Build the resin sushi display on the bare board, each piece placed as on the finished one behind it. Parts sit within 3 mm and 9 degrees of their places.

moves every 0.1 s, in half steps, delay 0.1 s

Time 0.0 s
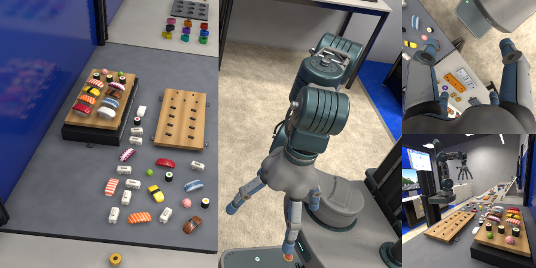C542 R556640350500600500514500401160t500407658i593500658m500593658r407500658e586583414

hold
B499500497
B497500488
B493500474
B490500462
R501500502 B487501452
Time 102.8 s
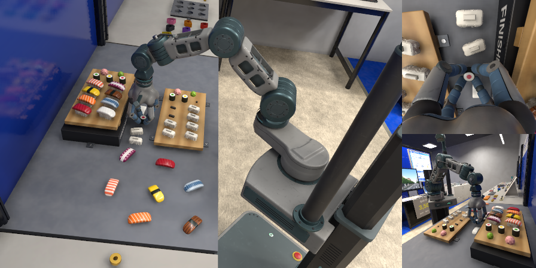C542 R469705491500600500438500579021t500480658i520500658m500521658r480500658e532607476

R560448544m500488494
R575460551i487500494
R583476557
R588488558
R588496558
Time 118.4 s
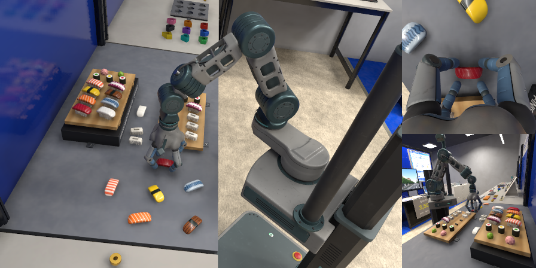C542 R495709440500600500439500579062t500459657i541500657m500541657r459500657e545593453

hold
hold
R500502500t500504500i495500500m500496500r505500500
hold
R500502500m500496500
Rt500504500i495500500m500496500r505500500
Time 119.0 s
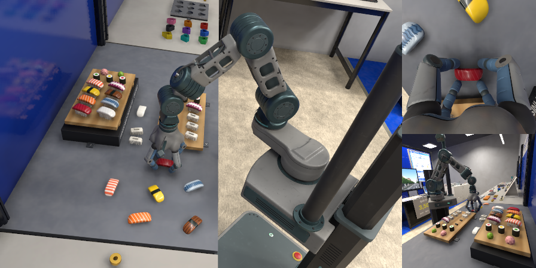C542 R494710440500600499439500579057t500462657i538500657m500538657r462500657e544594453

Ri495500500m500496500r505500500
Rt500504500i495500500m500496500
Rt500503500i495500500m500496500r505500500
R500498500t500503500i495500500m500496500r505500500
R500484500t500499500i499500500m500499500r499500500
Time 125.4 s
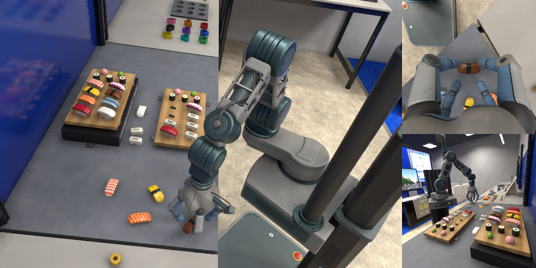C542 R520703382500600500400500491062t500459657i541500657m500540657r459500657e552590426

hold
R500518500
R500532500
R498536501
R501528502
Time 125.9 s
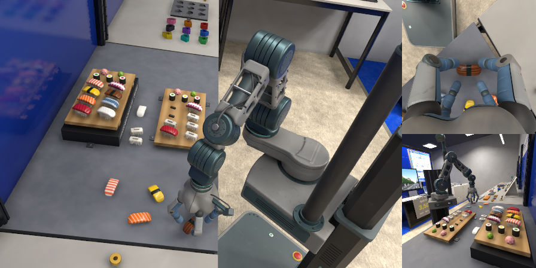C542 R520706382500600500400500491062t500459657i541500657m500540657r459500657e551592425

R501516502
hold
R500500500
hold
Rt500503500i495500500m500496500r505500500
R500502500
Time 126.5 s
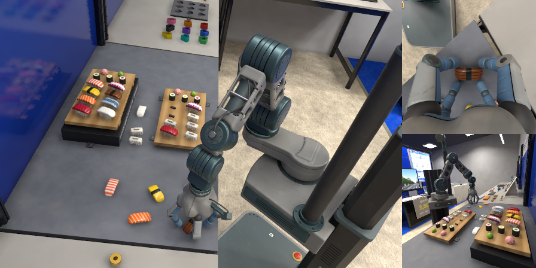C542 R520710382500600500400500491062t500459657i541500657m500540657r459500657e550593423

R500504500t500503500
Rt500503500i495500500m500496500r505500500
Rt500503500i496500500m500496500r504500500
Rt500503500i496500500m500496500r504500500
Rt500503500i496500500m500496500r504500500
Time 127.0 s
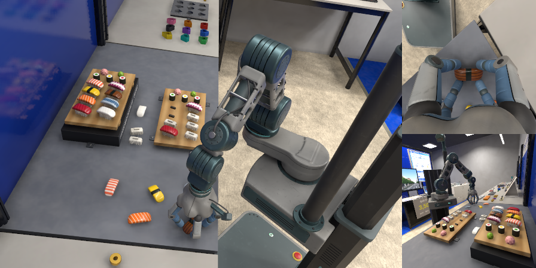C542 R520710382500600500400500491051t500464657i534500657m500534657r466500657e549593423

Rt500503500i496500500m500496500r504500500
R501498502t500503500i495500500m500496500r504500500
R501482502t500499501i499500500m500499500r501500500
R500462506500504500500t500502499i494500498m500495498r506500498
R500442525500510500500t500505498i490500496m500490496r510500496
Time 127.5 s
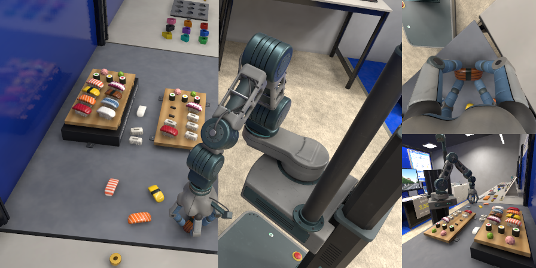C542 R520708382500600500400500492047t500466657i532500658m500532658r468500658e550592423

R499434551500518500500t500508497i488500495m500489496r512500495
R498440578500524500500
R498454597500528500500
R496472606502532499500t500506498
R496484611502534499500
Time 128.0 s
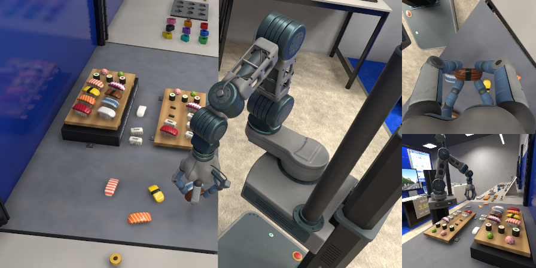C542 R519693401499600499401499512044t500467657i530500657m500530657r470500657e560586441

R496494613500534500500
R496498613500536500500
R497500610501538497500
R497500610502538499500
R498500612502538499500
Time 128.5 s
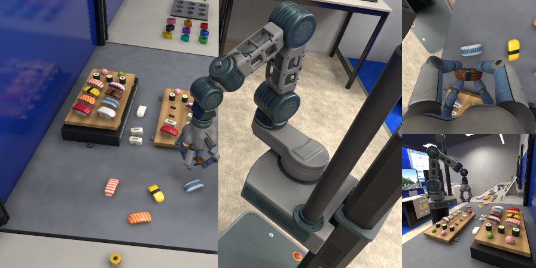C542 R518692431500600500410500544044t500467657i530500657m500530657r470500657e569584457

R498500612500538500500
R496500611500538500500
R496500611502538499500
R496500611502536499500
R496500611502534499500i489499496r509499497
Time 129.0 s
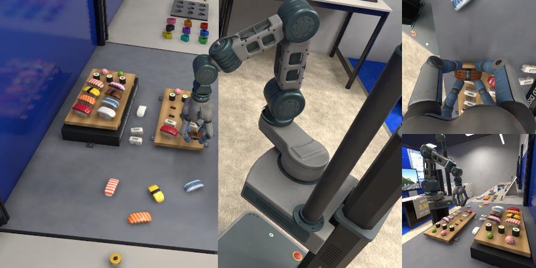C542 R517692461500600499432501573044t500467657i530500657m500530657r470500657e575584465

R496500613503532501500e501508535
R497500610501530502500
R499502603501526502500
R497508589502522499500
R497518562502514499500
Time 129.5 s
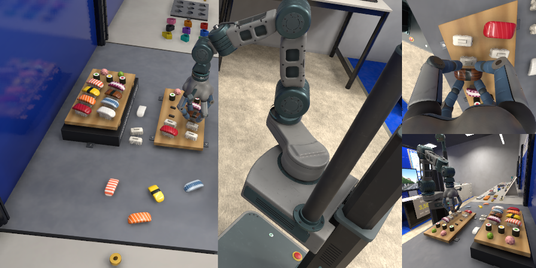C542 R517692490500600500454500589044t500467657i530500657m500530657r470500657e575586475

R498524539500508500500
R500516519501504502500
hold
hold
R499500498
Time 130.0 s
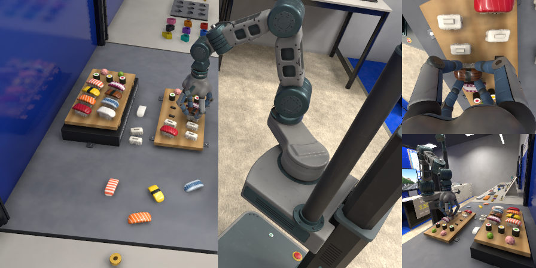C542 R516696498500600500459500591044t500467657i530500657m500530657r470500657e571588479

hold
hold
R499502498500494500500i489499496m501490497r509499497
R497506499500490500500i489499496m501490497r509499497
R498510501i489499496m501490496r509499497
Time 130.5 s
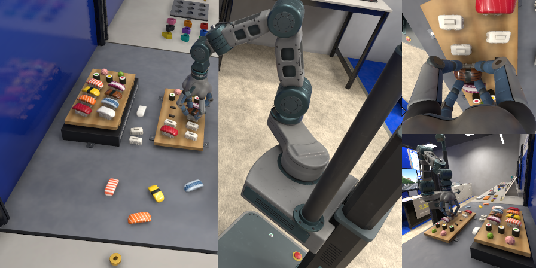C542 R516697497500600500457500590044t500467657i530500657m500530657r470500657e571588479

R500514500i489499496m501490496r509499497
R500514500i489499496m501490496r509499497
R500510500i489498496m501490497r509498497
R500506500i489498496m501490497r509498497
Ri489498496m501490497r509498497
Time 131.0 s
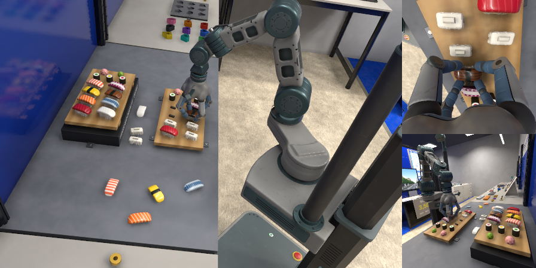C542 R516699497500600500455500589044t500467656i530500657m500530657r470500657e569589479

Ri489498496m501490496r509498497
Ri489498496m501490496r509498497
Rt500505498i492499497m501493497r507499497
R500502500t500502499i497500499m500498499r502500499
R500500500t500499500i501500500m500501500r499500500
Rt500497500i503500500m500503500r497500500
Rt500497500i503500500m500503500r497500500
hold
R500496500
R501478496500498500500i503500500m500503500r497500500
R500460485500496500500t500499501i503500500r497500500
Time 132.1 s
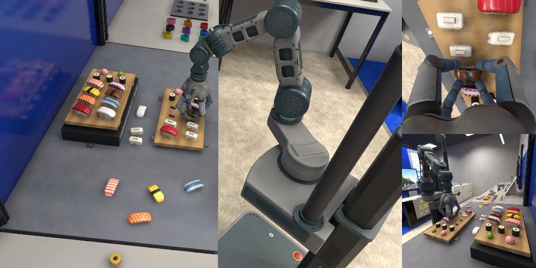C542 R516699497500600500455500589051t500464656i534500657m500534657r466500657e569589479

R502464453500488500500
R503478419500480500500i502500500m500502501r498500501
R506490399502474499500
R506496393499470498500
R506500393499468498500
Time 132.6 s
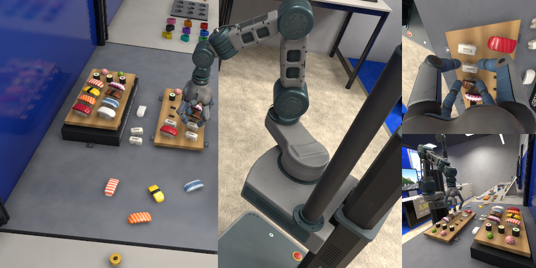C542 R517692479500600501441499581056t500463657i537500657m500537658r463500658e575585472

R506500393499466498500
R506500393500464500500
R506500393498464501500
R504500394497464499500
R504502394497464499500
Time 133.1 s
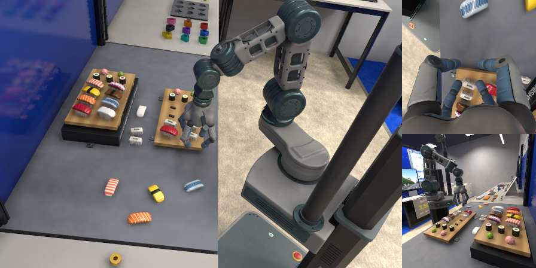C542 R518692450500600501418499558056t500463657i537500657m500538658r463500658e575584464

R504508394500466500500
R507516397500468500500
R504526408498472501500
R503534425497478499500
R502538449498484501500
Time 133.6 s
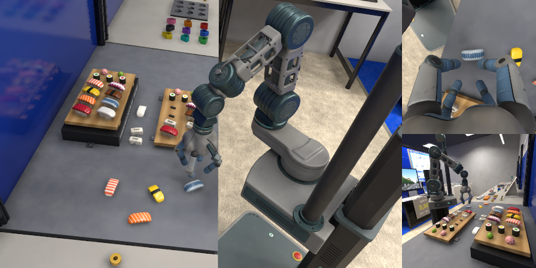C542 R520696424500600500405500531056t500463657i537500657m500538658r463500658e567584455

R501538470498490501500
R501524489500494500500
R499506498500498500500
hold
R501500502
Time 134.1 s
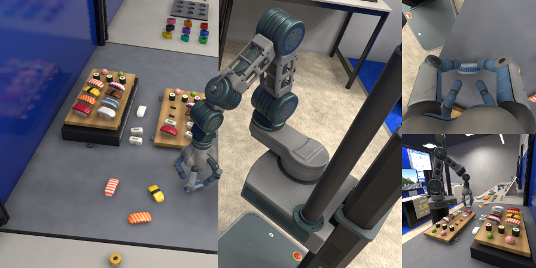C542 R520703418500600500403500525056t500463657i537500657m500538658r463500658e561586448

R501504502t500497500i503500500m500503500r497500500
R501516502
R501528502498502501500
R500532500
R501528502
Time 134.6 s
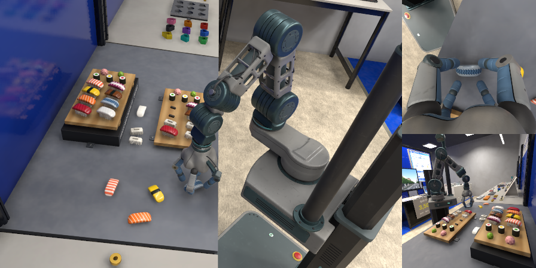C542 R520707418500600500403500526061t500460657i540500657m500540658r460500658e559587447

R502516499
hold
hold
hold
Rt500505500i495500500m500494499r506500499
R498502501
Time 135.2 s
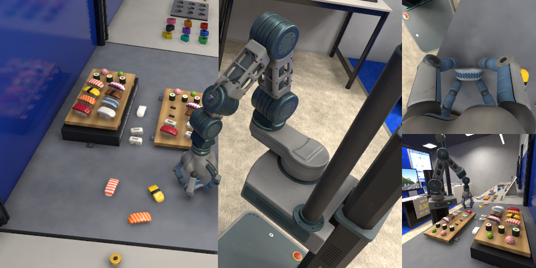C542 R520710418500600499403500526062t500460657i540500657m500540658r460500658e557588445

Rm500494500r506500500
R500502500t500505500i495500500m500495500r505500500
Rt500505500i495500500m500496500r504500500
Rm500495500r505500500
Rt500502500i495500500m500495500r505500500
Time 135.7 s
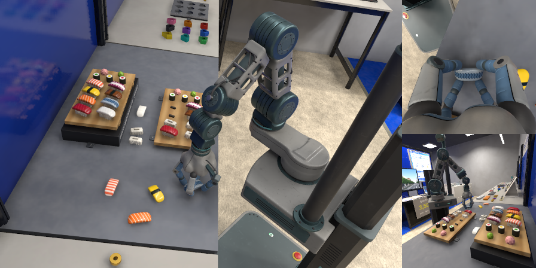C542 R520710418500600499403500526047t500467657i534500657m500533657r467500657e556588445

R500496500i498500499m500498499r502500499
R500482500t500505498i493500497m500494497r506500497
R499464504500504500500t500508497i489500496m500489496r511500496
R498446521500512500500t500508497i488500496m500488496r512500496
R497438543500520500500r512500496
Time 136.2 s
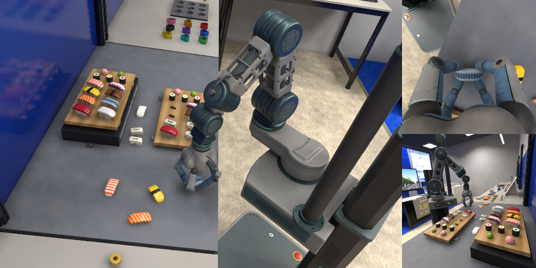C542 R520705419500600500404500528043t500469657i531500657m500531657r469500657e559587447

R497444568500528500500m500489496
R495456583500532500500
R495470590502536499500
R495482590502536499500
R495490588500536500500
